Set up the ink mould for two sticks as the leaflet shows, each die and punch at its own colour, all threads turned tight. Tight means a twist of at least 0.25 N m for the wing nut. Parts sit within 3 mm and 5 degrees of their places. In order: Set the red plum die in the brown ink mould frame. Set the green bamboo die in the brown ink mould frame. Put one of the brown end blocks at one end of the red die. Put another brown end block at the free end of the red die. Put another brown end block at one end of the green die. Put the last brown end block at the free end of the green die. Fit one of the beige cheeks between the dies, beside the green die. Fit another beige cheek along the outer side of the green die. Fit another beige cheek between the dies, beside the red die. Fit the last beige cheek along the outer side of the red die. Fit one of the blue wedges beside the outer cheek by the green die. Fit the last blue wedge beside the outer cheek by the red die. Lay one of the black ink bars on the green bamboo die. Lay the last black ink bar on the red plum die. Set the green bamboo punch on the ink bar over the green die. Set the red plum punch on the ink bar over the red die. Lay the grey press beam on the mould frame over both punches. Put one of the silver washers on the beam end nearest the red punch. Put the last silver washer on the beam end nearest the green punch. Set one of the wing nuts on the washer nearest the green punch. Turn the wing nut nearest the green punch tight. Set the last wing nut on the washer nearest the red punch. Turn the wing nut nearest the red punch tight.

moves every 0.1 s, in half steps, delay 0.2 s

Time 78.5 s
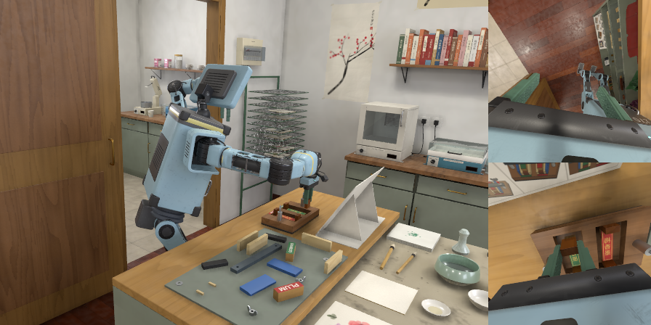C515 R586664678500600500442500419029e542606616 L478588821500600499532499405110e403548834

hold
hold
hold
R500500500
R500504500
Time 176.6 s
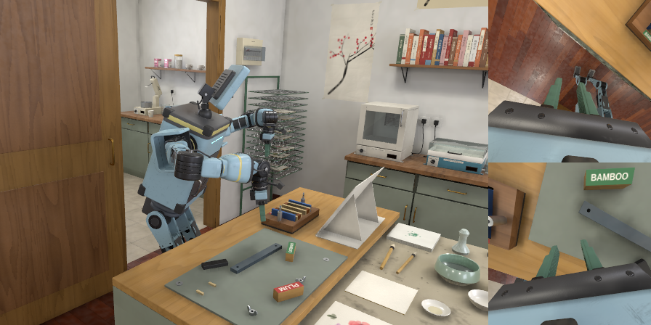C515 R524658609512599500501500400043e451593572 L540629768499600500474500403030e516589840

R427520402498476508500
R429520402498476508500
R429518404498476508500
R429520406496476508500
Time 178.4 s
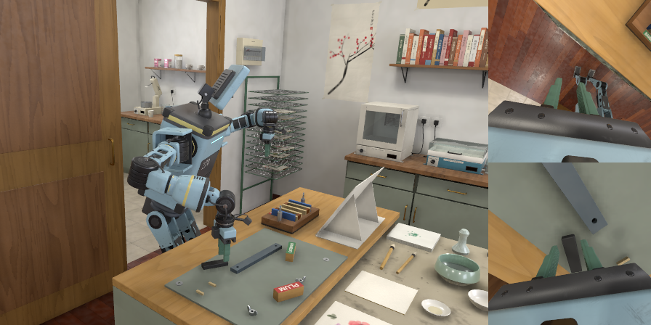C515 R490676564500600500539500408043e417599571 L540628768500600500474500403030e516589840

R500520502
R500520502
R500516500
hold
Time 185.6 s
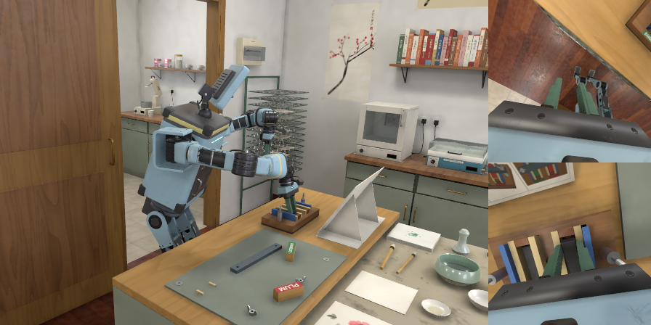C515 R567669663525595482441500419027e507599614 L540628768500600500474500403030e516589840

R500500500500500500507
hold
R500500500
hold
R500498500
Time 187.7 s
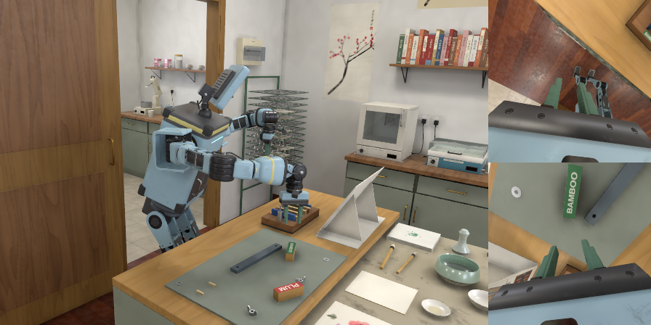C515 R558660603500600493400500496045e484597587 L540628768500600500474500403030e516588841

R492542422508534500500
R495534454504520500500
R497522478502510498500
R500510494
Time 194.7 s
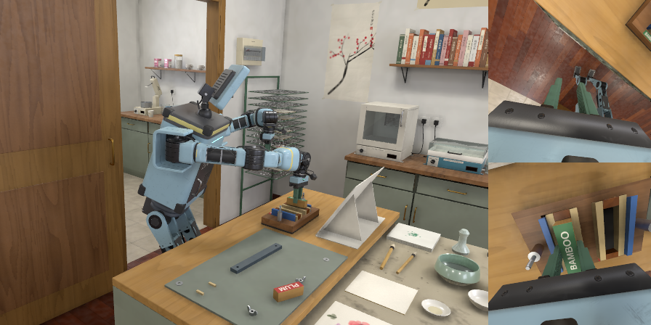C515 R575665686497599488442489420028e516601646 L540628768500600500474500403030e516589840

R500502504
R500502502
R500504500502500500500
R498508500506500498500
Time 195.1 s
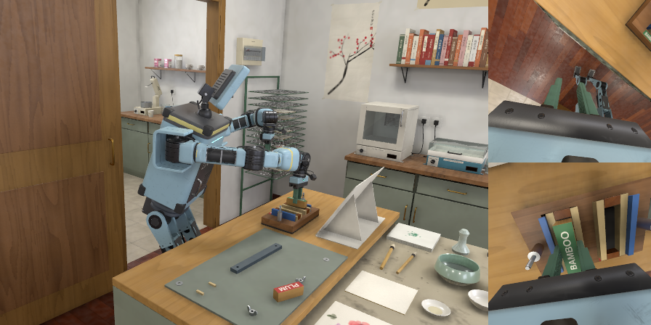C515 R575665687497599488442489420028e516602647 L540628768500600500474500403030e516589840

R500510498510500495500
R500512498512500495500
R500508498512500497500
R500508498510500497500
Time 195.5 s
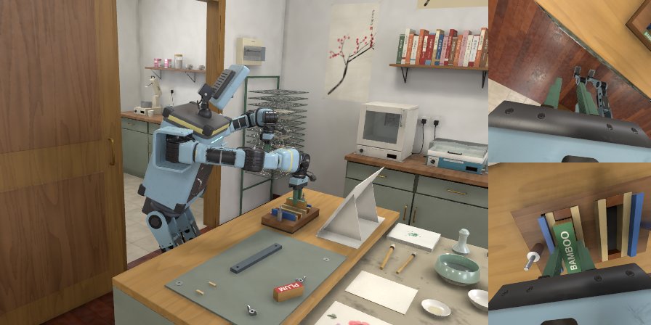C515 R575667686499600493442494419028e515603642 L540628768499600500474500403030e516589840

R500508498
R500508498502500500500
R500506500
hold
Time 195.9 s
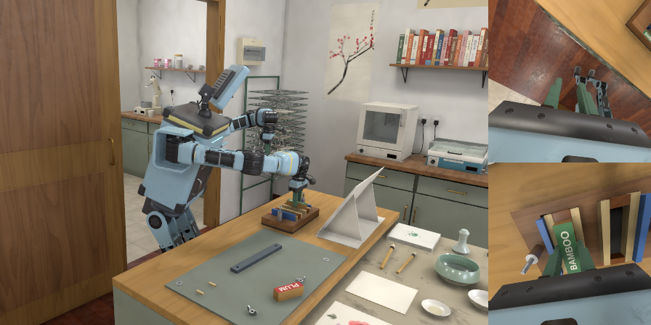C515 R575669686501600499442500419028e515605639 L540628768500600500474500403030e516589840

hold
R500502500500500500510
R500502500500500500507
hold
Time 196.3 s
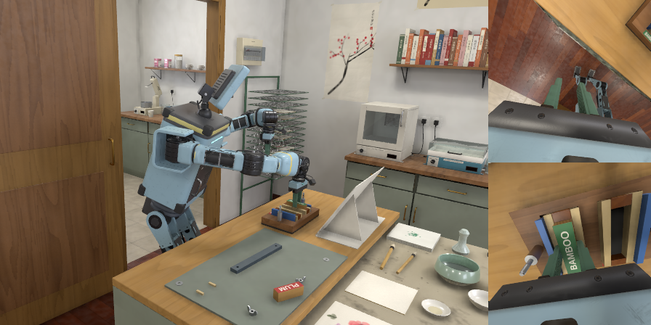C515 R575669686501600499442500419031e515605639 L540628768500600500474500403030e516589840

hold
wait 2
R500494500
R500486500
R500472500
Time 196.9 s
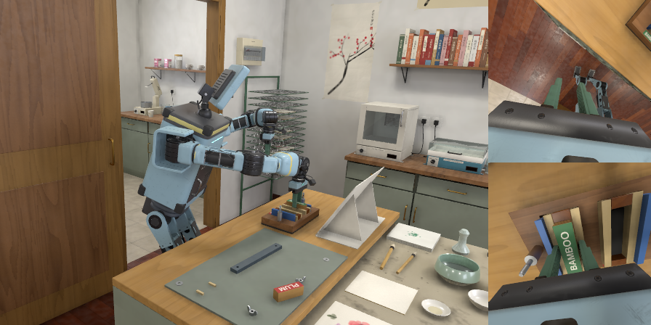C515 R575669686501600499442500419035e515605639 L540628768500600500474500403030e516589840

R500458500
R500446500e502466496
R500442500
R500448500
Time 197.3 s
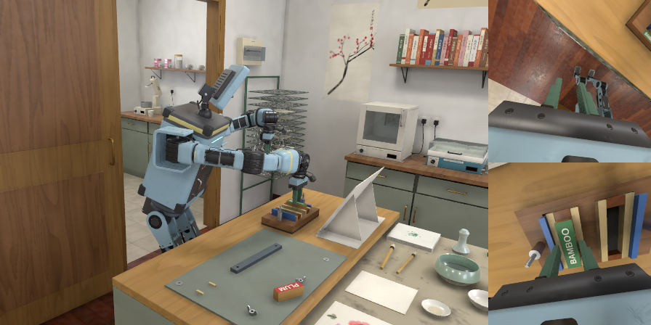C515 R575662686501600499442500419035e515600638 L540628768500600500474500403030e516589840

R500462500
R500480500
R500492500
hold
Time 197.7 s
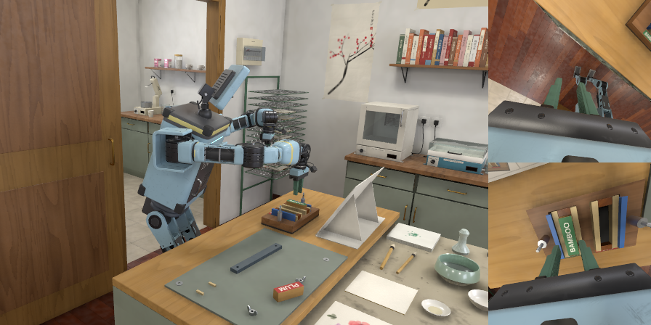C515 R574652686501600499442500419035e515596637 L540628768500600500474500403030e516589840

hold
hold
B499499502
B496494508
B493487517
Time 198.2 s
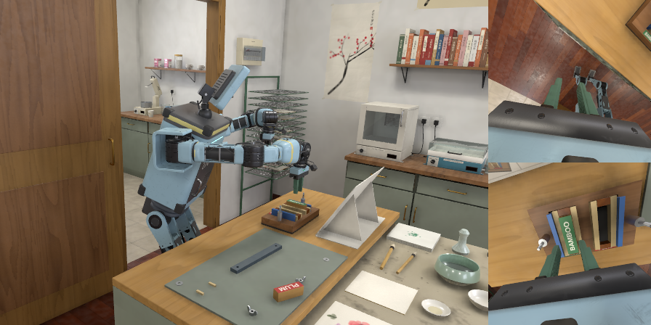C515 R575651686501600499442500419035e515595638 L540628769500600500474500403030e516589841

B489481527
B485475535
B482470541
B481467545
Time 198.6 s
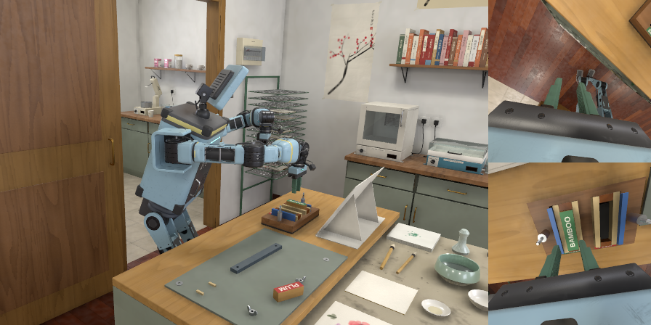C515 R571652689501600499447500415035e514595637 L532628770499600500480500402030e500589840

B481466547
B481466547
B481468545
B483471541
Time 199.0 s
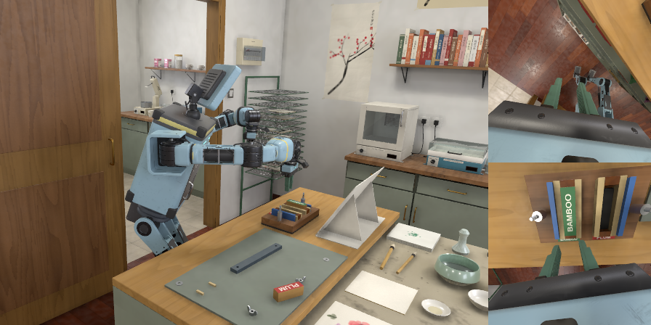C515 R562651696501600499459500409035e513595636 L512628770500600500494500400030e470589835

B485475535
B489481527
L504502502500500500500 B493487518
B496494509
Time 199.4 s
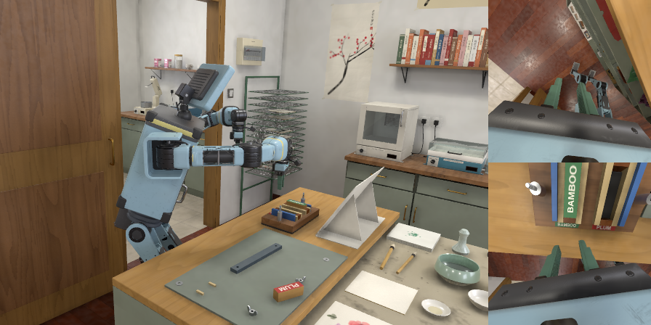C515 R553651700501600500470500405035e512595636 L495628768500600500506500400030e448589828

hold
hold
hold
hold
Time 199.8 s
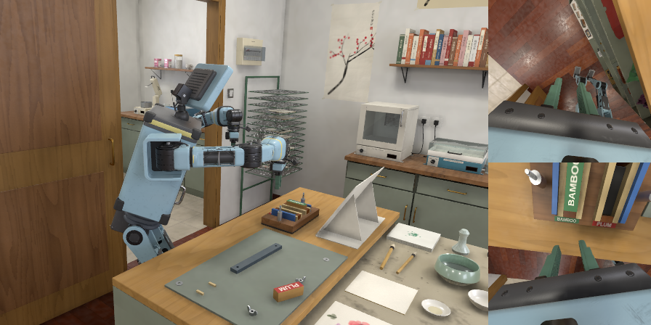C515 R552652701501600500472500404035e512595635 L492628767500600500508500400030e445589827

hold
hold
hold
hold
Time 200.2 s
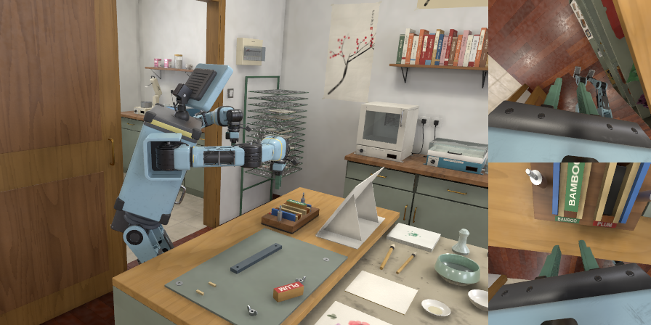C515 R552651701501600500472500404035e512595635 L492628767500600500508500400030e445589827

R499500482500498500500
R498500460500496500503
R498502430500492500500
R497502404500488500500
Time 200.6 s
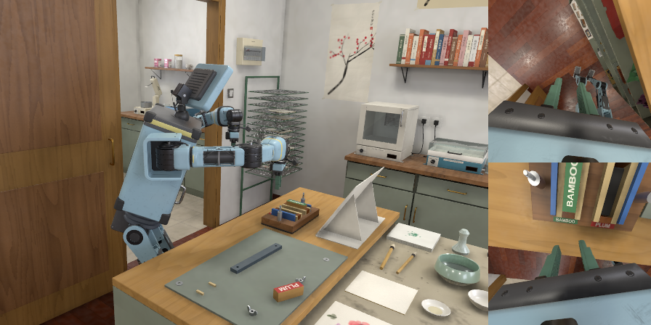C515 R552651697501600500474500404038e513595631 L492628767500600500508500400030e445589827

R496502388500488500500e496496388
R495502380500486502504e486494385
R495502378500486502500e478498389
R495502378500486500500e472500395
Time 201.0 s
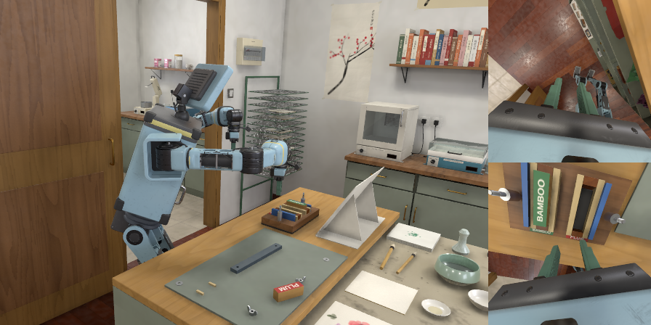C515 R551652674501600500483500401042e512595607 L492628767500600500508500400030e445589827

R495504378498486500500e467502402
R495502378498486502503e461502408
R497502380500486502500e455502412
R495506380500486500500e449502417
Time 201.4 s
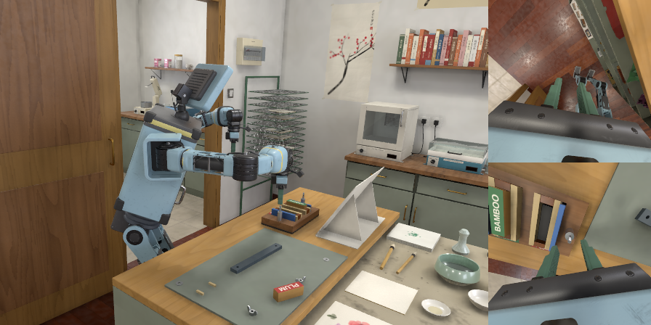C515 R550653647501600500494500400045e504595585 L492628767500600500508500400030e445589827

R495510380500486500500e448504425
R495510380500486500500e446504431
R495514380498486502500e444506437
R495514380498486500500e447506445
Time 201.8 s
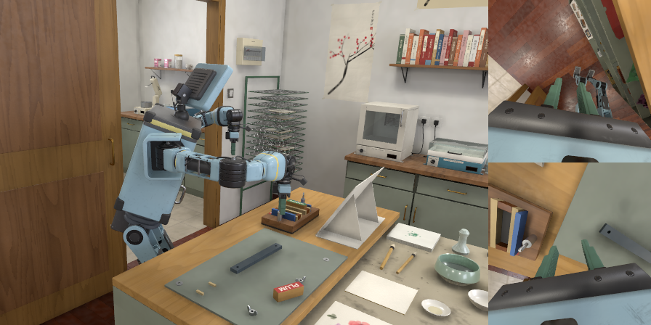C515 R548654620501600501505500400045e492596567 L492629767500600500508500400030e445589827

R495514380500488500500e445506449
R495516380500488500500e448506457
R497514380500486500500e452504465
R495514380498486500500e458504470
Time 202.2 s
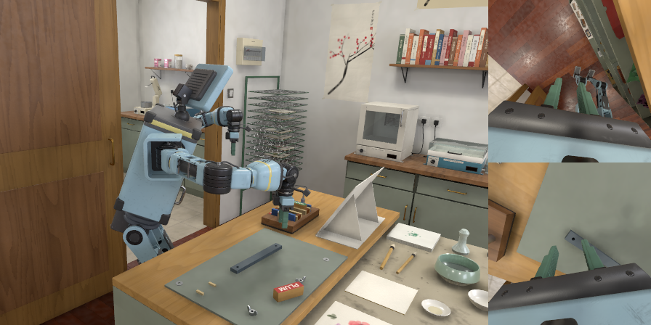C515 R547658594501600500515500401045e480598556 L492628767500600500508500400030e445589827

R495516380498486500500e461504474
R495514380500486500500
R495514378500486500500
R495516380500486500500
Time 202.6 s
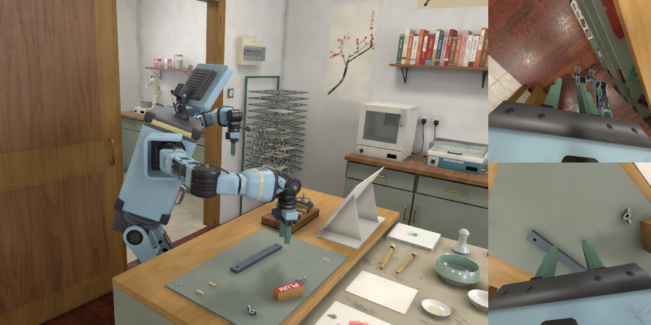C515 R546661567501600500525500403045e471598550 L492628767500600500508500400030e445589827

R497514380498486500500
R495514380498484500500
R496514382498484500500
R496516384500486500500e525502515
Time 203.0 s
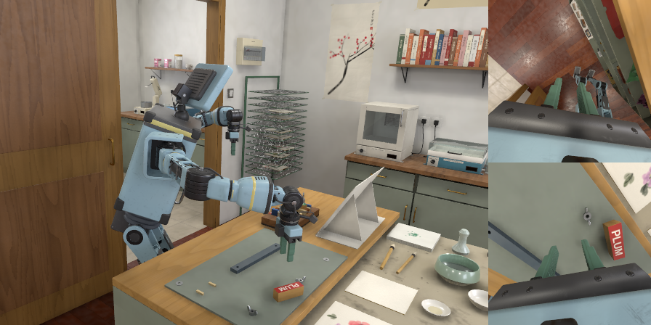C515 R545664541500600501536500407045e469600549 L492628767500600500508500400030e445589827

R499522402500488500500
R500524424498492500500
R502524458498494500500
R501518482
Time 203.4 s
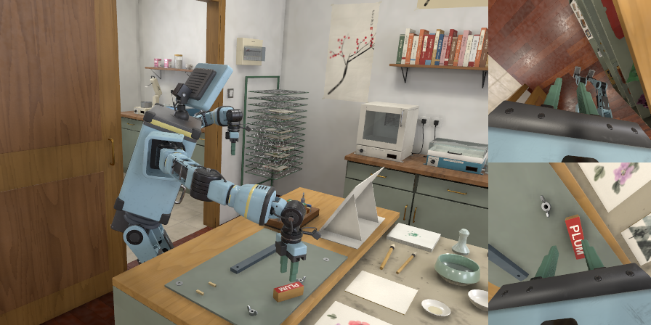C515 R544669519500600501544501410045e476603553 L492628767500600500508500400030e445589827

R502510496
R500504500
hold
hold
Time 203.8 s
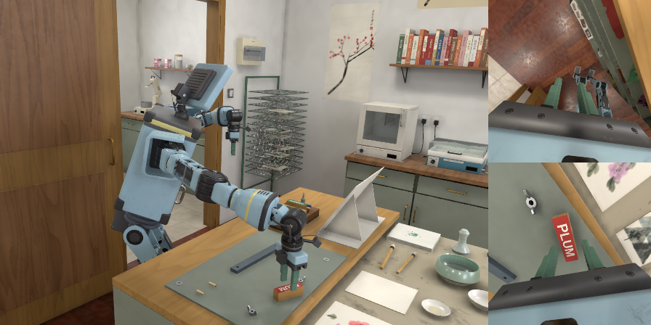C515 R544671517500600500545500411045e478604555 L492628767500600500508500400030e445589827

R504504504
R506510508500498500500
R504522508
R502530506500498500500
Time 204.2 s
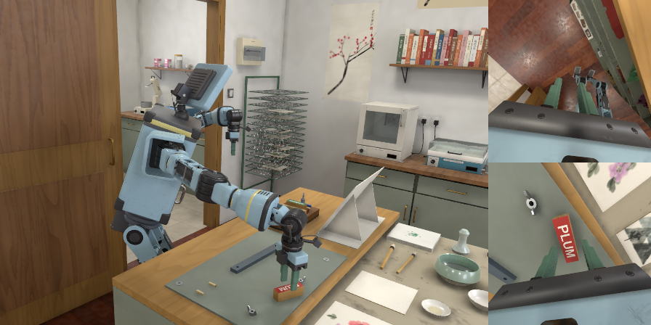C515 R544672517500600500545500411045e479605555 L492628767500600500508500400030e445589827

R502530504
R500522502
R500512500
hold
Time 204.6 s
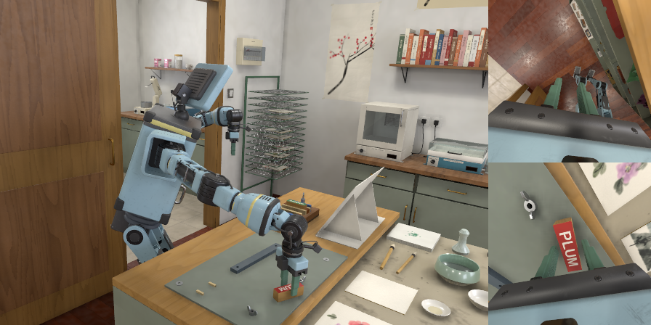C515 R545678518500600500546500411045e480608557 L492628767500600500508500400030e445589827

hold
R500500500500500500478
hold
hold
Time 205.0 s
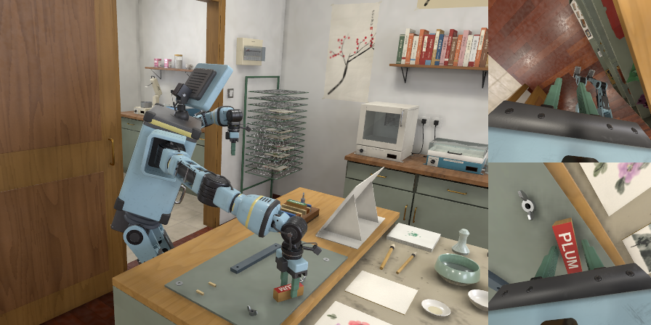C515 R545678518500600500546500411029e480608557 L492628767500600500508500400030e445589827

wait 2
R500500500500500500492
hold
R500488500
R500474500
R500454500
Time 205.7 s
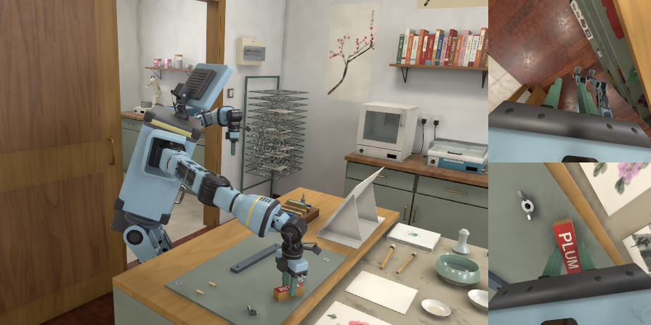C515 R545678518500600500546500411028e480607557 L492628767500600500508500400030e445589827

R500444500
R500450500
R498466500
R500484500
